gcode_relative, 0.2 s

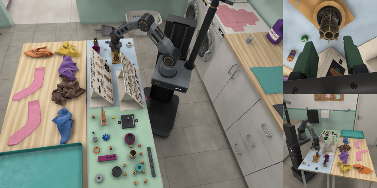R -33 -495 125, 0 -1 -100, 6 100 -1, 43. Base. Camera 1156 16 1347, -55 -11 -83, -29 95 7

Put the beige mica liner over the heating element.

G91 G1 X27.6 Y-4.0 Z37.3 A0.2 B-0.1 C0.0 S43.3
